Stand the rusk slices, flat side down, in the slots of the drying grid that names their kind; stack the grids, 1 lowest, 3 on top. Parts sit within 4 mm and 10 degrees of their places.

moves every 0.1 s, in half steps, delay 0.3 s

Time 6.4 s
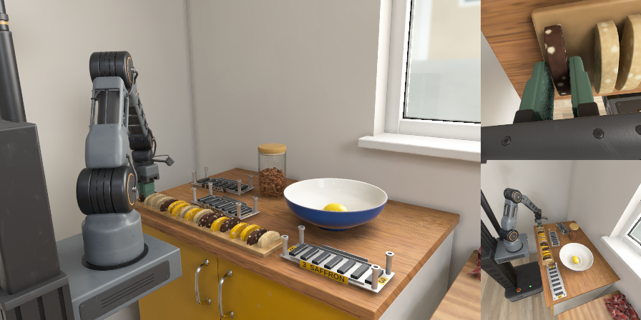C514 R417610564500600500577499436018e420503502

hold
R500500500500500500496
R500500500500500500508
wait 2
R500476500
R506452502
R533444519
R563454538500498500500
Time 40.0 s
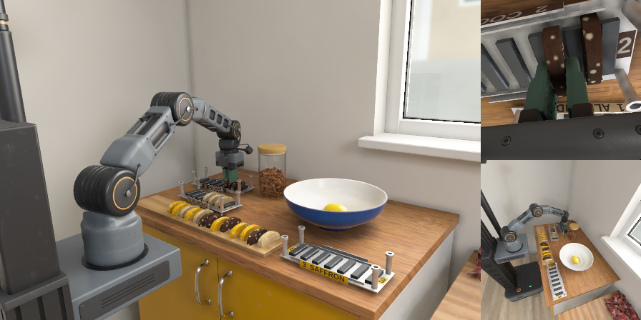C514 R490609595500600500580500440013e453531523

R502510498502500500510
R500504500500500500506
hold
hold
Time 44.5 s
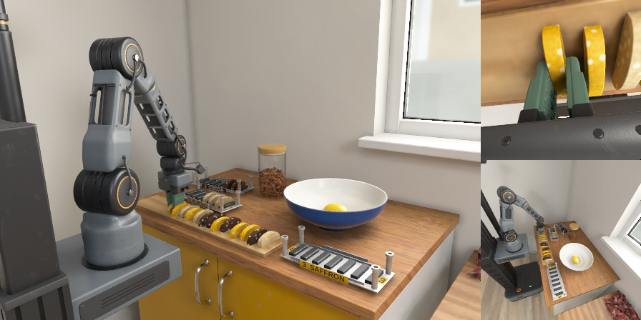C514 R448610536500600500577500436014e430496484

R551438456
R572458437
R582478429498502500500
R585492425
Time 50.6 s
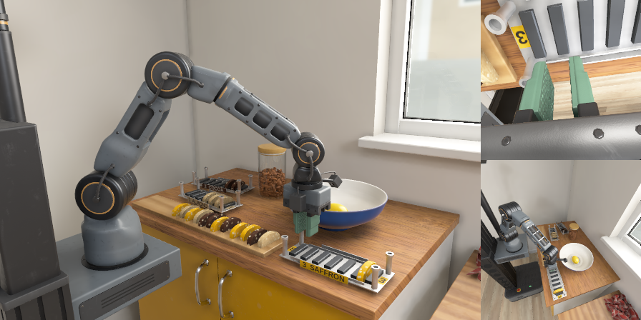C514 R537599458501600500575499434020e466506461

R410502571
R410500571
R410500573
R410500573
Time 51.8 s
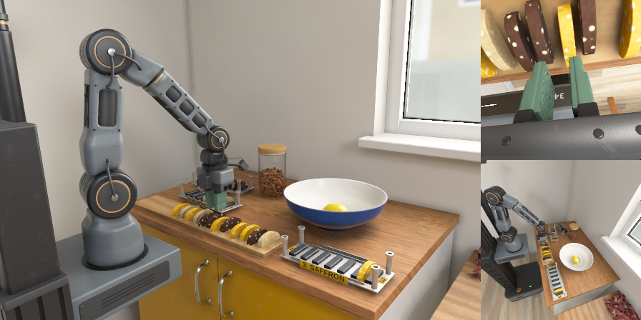C514 R481599503501600499575499434020e429493468

R414504571
R426506563
R438508552
R459512535
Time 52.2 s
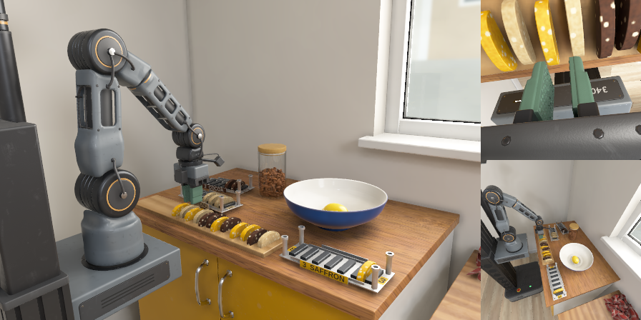C514 R463599518501600499575499434020e425493467

R475514523
hold
R496502506
R500500502
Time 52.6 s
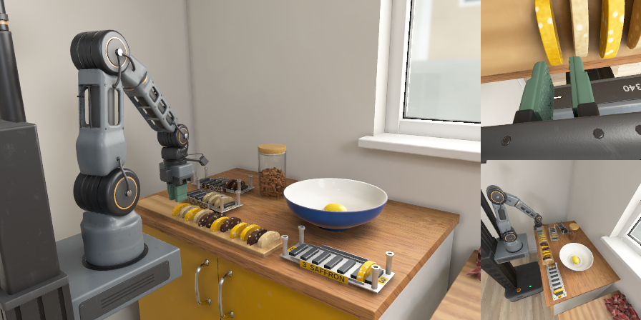C514 R451601527500600500575500434020e425493470

hold
R502502500
R506510506
R510522512
R510536512
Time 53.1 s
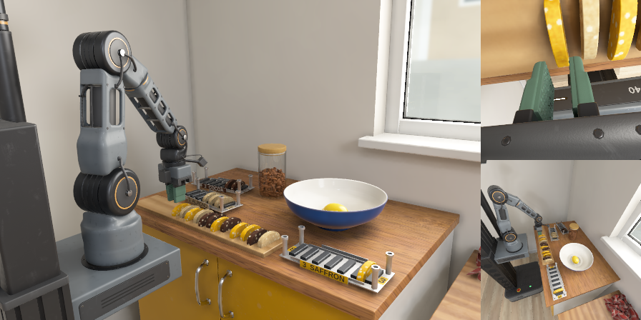C514 R450602528500600500575500434020e426493472

R508544510500500500492
R506532506
R502516504
R500502500
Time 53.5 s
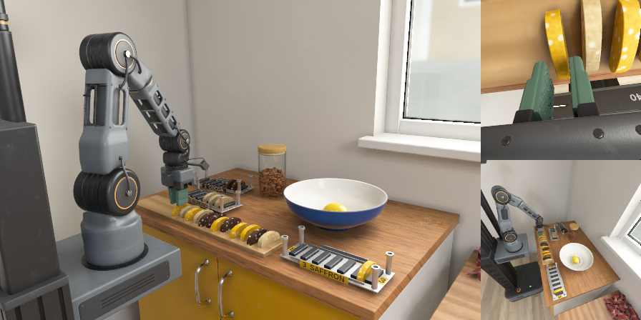C514 R452606530500600500575500434020e428494477

hold
hold
hold
hold
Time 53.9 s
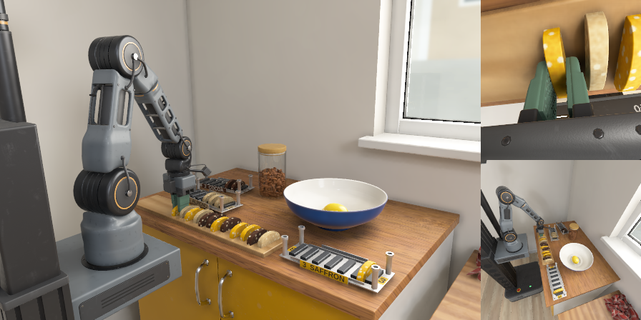C514 R453611531500600500575500434014e430495481

R500476500
R504452496
R525436479
R551438458
R570458442
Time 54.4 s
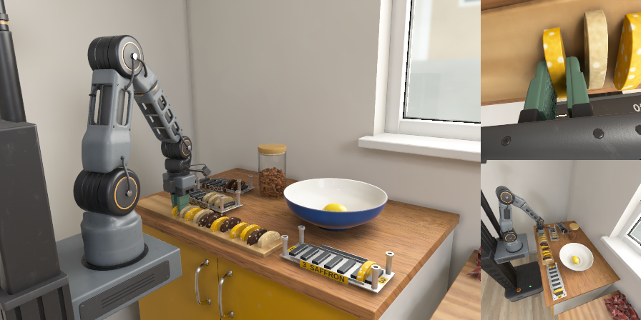C514 R453609531500600500575500434013e430495480

R580478431
R588492427
R588498427
R588500427
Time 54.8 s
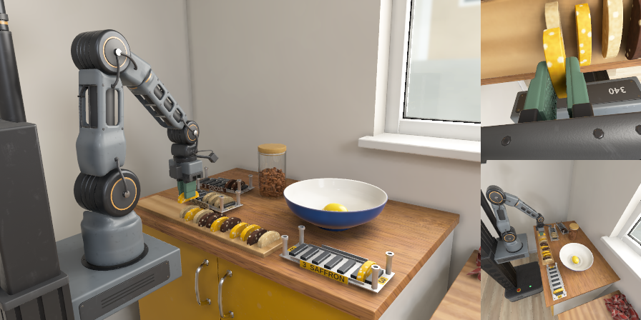C514 R462597523500600500575500434013e426493469

R588500427
R589500425
R589502425
R589502425
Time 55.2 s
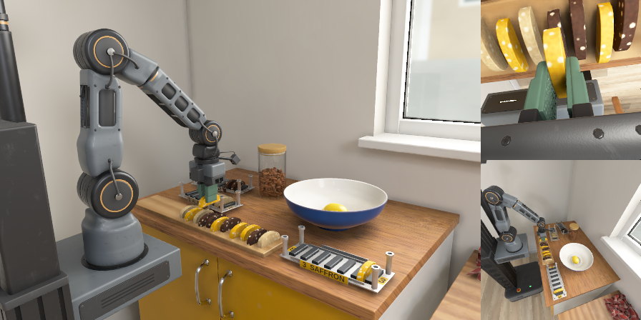C514 R479596508499600500575501434013e427493467

R588502427
R588500427500502498500
R589500425
R589500425
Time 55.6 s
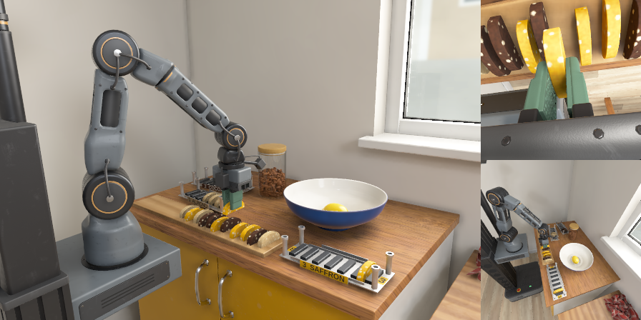C514 R497596493500600500575500434013e435494469

R589502425498500500500
R589502425
R590502427
R590502427
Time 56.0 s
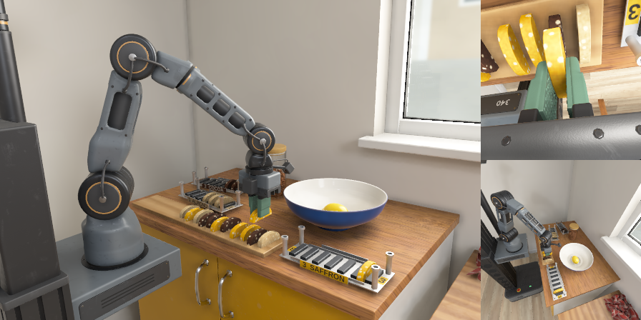C514 R515596478500600501575500433013e447497467

R589502425
R589502425
R589504425
R590512427
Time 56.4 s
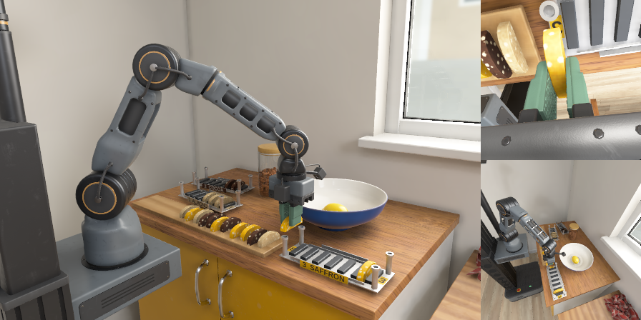C514 R533596462500600500575500434013e460503463

R584524431
R564538448
R541548465
R519550483
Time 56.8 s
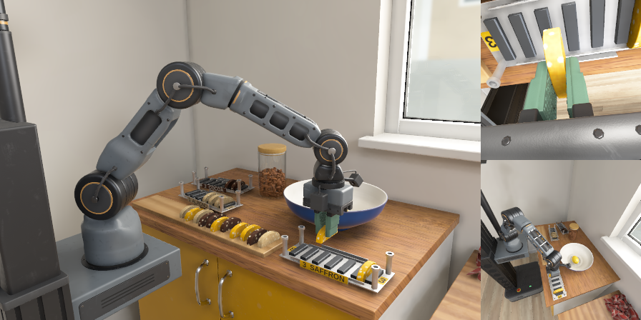C514 R552596447500600500575500434013e474513457

R508546494
R502530500
hold
hold
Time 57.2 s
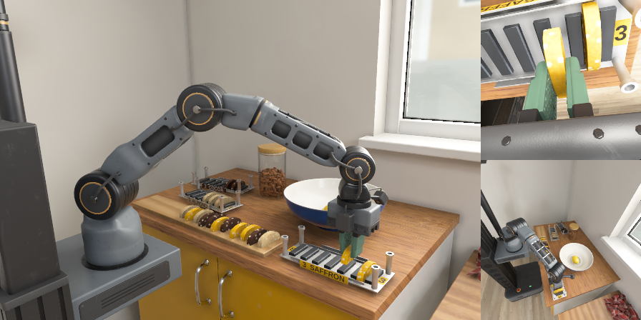C514 R561605439500600500575500434013e483523453

hold
R502506504
R506510506502502500500
R504514506
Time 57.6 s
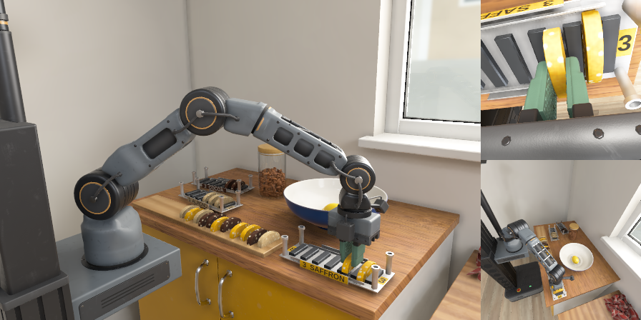C514 R561609439500600500575500434013e484525452

R502514502
R500512500
R500508500500500498506
hold
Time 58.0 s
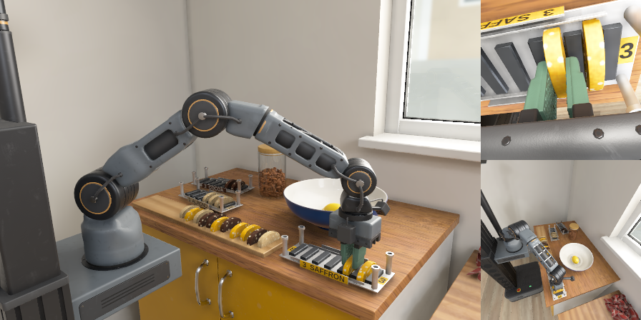C514 R562611440500600500574500433013e485526452

hold
hold
hold
hold
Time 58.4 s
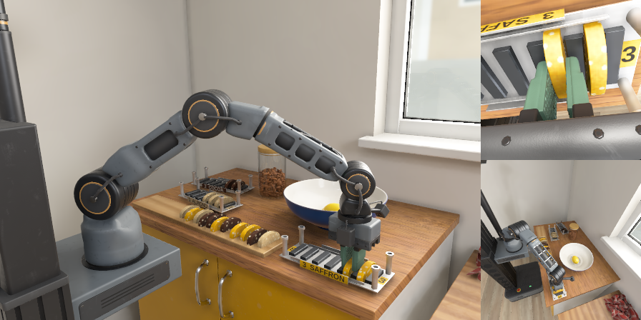C514 R562612440501600500574499433014e486526452

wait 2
R500476500
R496450504
R473438521
R445444544
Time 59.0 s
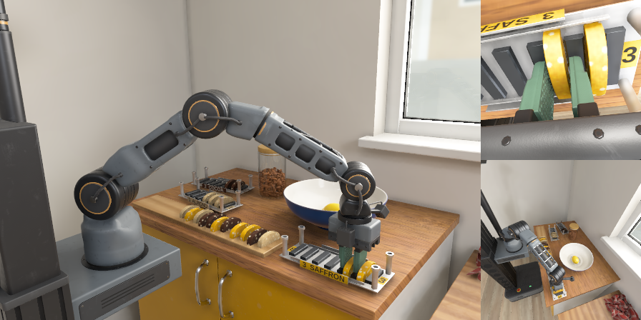C514 R562612440501600500574500433019e486526452

R426460561
R416478567
R412492569500500502500
R410498571
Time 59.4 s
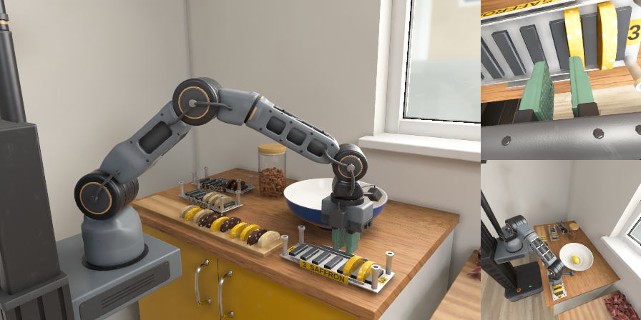C514 R557602444501600500574499433019e479518455

R412500571
R412500571
R412500569500502502500
R412500569
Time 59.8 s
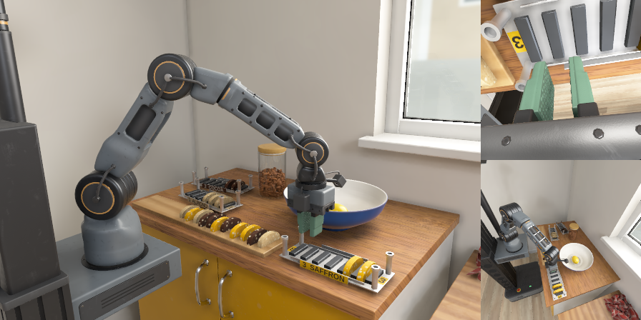C514 R539598458501600500574499433019e465506461

R412500571
R412500571
R412502569
R412502569
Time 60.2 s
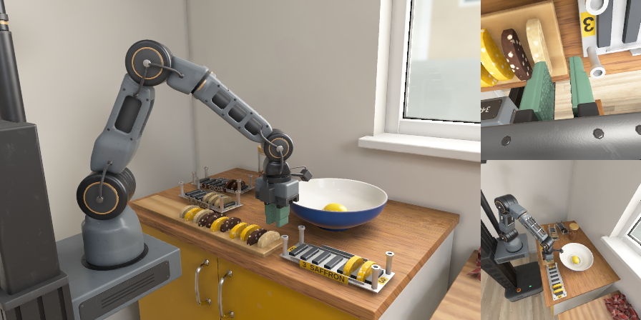C514 R521598472501600500573499432019e452499466

R414500569
R414500571
R414500571
R412500571
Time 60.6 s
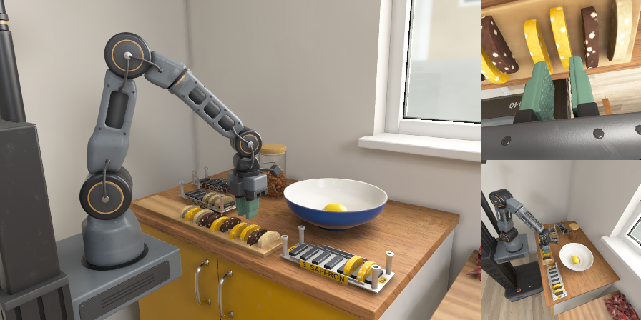C514 R503599487501600500573499432019e440495469

R412500569500502500500
R412500571
R414500571
R416502569
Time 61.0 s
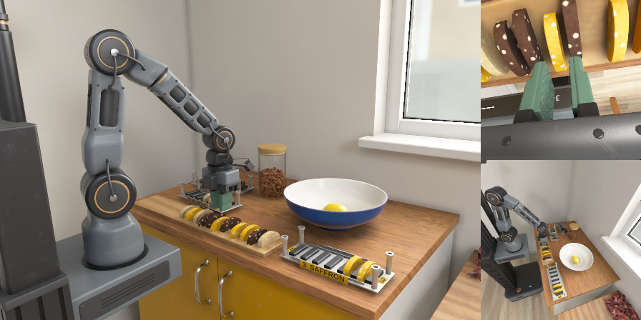C514 R485599501501600500573500432019e430493468

R426506561
R440510550
R459512535
R475514523
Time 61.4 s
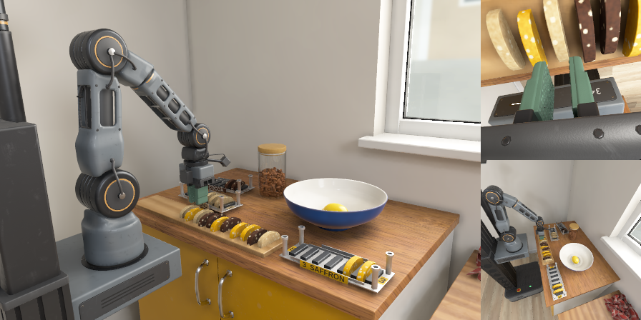C514 R467599516501600500573499432019e425493467

hold
R496504504500500502500
R500500500
hold
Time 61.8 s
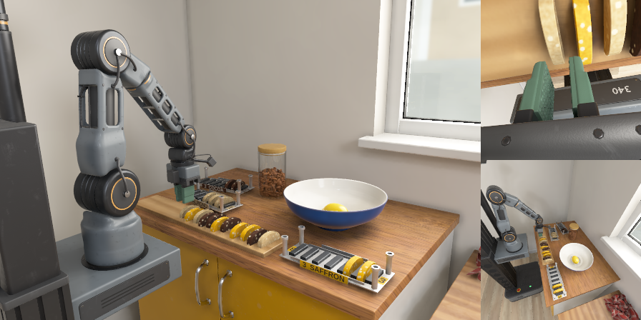C514 R457601523501600500573499432019e426493470

R502502502
R506512506500502500500
R510524510
R512536512500502500500
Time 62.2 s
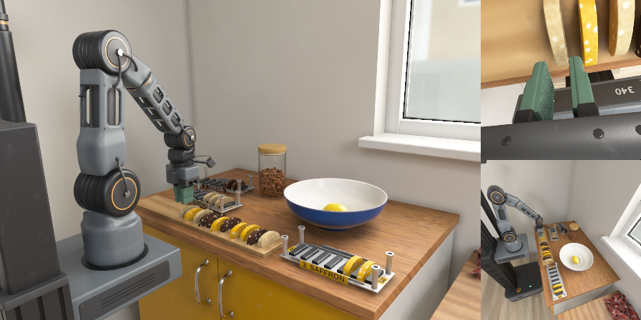C514 R457601524500600500573500431019e426493471

R510544510500502500493
R506532506
R502514502
R500502500
